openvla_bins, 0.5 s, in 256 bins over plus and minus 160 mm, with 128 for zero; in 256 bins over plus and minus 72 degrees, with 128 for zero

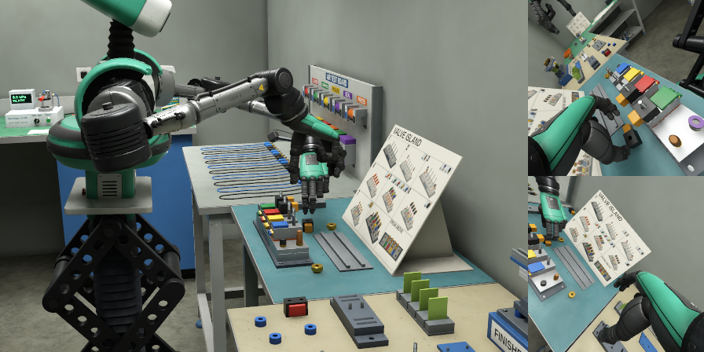R 103 -4 1330, 3 97 24, 86 -15 49, 82, tips 15 -2 124, 24 95 126, 7 95 125, -10 40 66, -21 39 59. L 116 76 1736, 2 97 25, -2 -25 97, 58, tips 15 -11 124, 24 -83 126, 6 -83 126, -10 -40 66, -22 -39 60. Base. Camera 582, -2 -97 -25

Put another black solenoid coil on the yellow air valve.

128 128 128 128 128 128 220 128 128 128 128 128 128 128 128 128 128 128 128 128 128 128 128 134 129 128 128 128 152 128 128 128 128 128 128 128 128 128 128 128 128 128 128 128 128 128 128
